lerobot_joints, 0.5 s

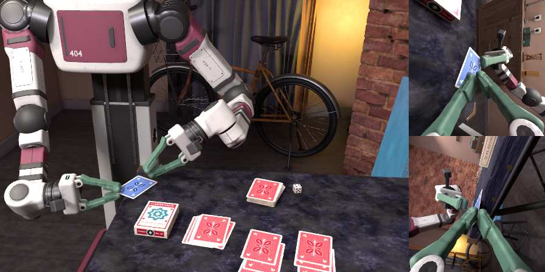R joints 27 -10 29 -96 86 -34, 377 118 2, -22 98 1, 0 1 -100, 0. L joints -14 40 107 -89 62 20, 339 194 41, 39 -75 -54, 25 -48 84, 0. Torso joints 714. Camera 1128 398 481, -91 -9 -40, -9 100 0
{"right_j1.pos": 27.4, "right_j2.pos": -10.0, "right_j3.pos": 29.2, "right_j4.pos": -95.8, "right_j5.pos": 86.3, "right_j6.pos": -34.3, "right_grip.pos": 0, "left_j1.pos": -14.2, "left_j2.pos": 39.5, "left_j3.pos": 107.3, "left_j4.pos": -89.0, "left_j5.pos": 61.7, "left_j6.pos": 19.9, "left_grip.pos": 0, "t1.pos": 713.5}

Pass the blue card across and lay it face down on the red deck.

{"right_j1.pos": 25.4, "right_j2.pos": -10.4, "right_j3.pos": 41.2, "right_j4.pos": -97.4, "right_j5.pos": 86.6, "right_j6.pos": -23.9, "right_grip.pos": 0, "left_j1.pos": -18.2, "left_j2.pos": 48.5, "left_j3.pos": 109.2, "left_j4.pos": -76.6, "left_j5.pos": 54.3, "left_j6.pos": 16.2, "left_grip.pos": 26, "t1.pos": 713.6}
